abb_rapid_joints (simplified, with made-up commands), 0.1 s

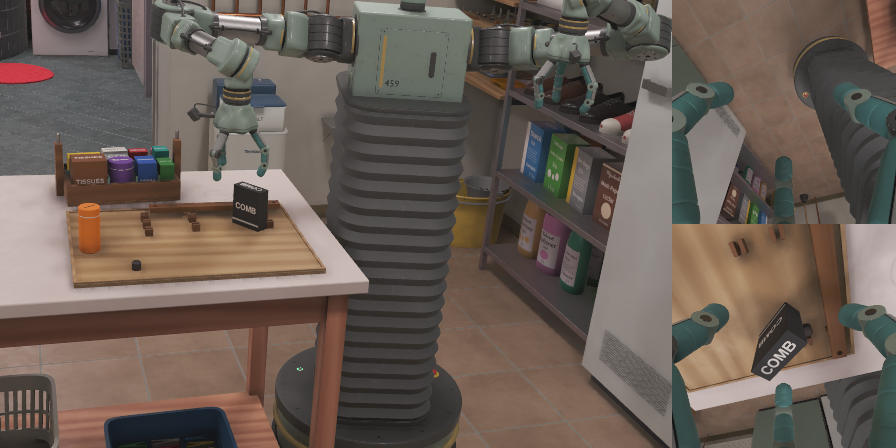R joints 117 79 -121 122 -119 101 44, 360 -411 1018, -1 0 -100, -83 55 1, 100, tips 0 -58 146, 50 29 147, -51 29 147. L joints 113 59 -80 119 -118 141 -58, 369 286 1214, 0 0 -100, 34 -94 0, 92, tips 0 53 146, 47 -27 147, -46 -27 147. Torso joints 433. Base. Camera 2235 -373 1648, -92 10 -37, 7 99 8
T_ROB_R: MoveAbsJ [117.0,78.9,-121.2,121.9,-119.3,101.3,43.6], v10, fine, tool0;
T_ROB_R: g_MoveTo 100.3;
T_ROB_R: Set_thumb [0.0,-58.2,146.3];
T_ROB_R: Set_index [50.0,29.0,146.7];
T_ROB_R: Set_middle [-50.8,29.0,146.7];
T_ROB_L: MoveAbsJ [113.0,58.5,-79.6,119.4,-118.1,140.6,-58.0], v10, fine, tool0;
T_ROB_L: g_MoveTo 91.7;
T_ROB_L: Set_thumb [0.0,53.4,146.5];
T_ROB_L: Set_index [46.8,-27.4,146.9];
T_ROB_L: Set_middle [-46.5,-27.2,146.6];
Set_torso [432.6];
Set_base [0.0,0.0,0.0];

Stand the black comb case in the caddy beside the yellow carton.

T_ROB_R: MoveAbsJ [113.8,73.3,-120.9,119.4,-116.8,95.5,55.3], v300, fine, tool0;
T_ROB_R: g_MoveTo 100.6;
T_ROB_R: Set_thumb [0.0,-58.5,146.3];
T_ROB_R: Set_index [49.6,28.4,146.9];
T_ROB_R: Set_middle [-51.2,29.1,146.7];
T_ROB_L: MoveAbsJ [113.2,58.5,-79.6,119.4,-118.0,140.8,-58.0], v10, fine, tool0;
T_ROB_L: g_MoveTo 91.6;
T_ROB_L: Set_thumb [0.0,52.9,146.4];
T_ROB_L: Set_index [46.5,-27.2,146.9];
T_ROB_L: Set_middle [-46.6,-26.7,146.6];
Set_torso [431.7];
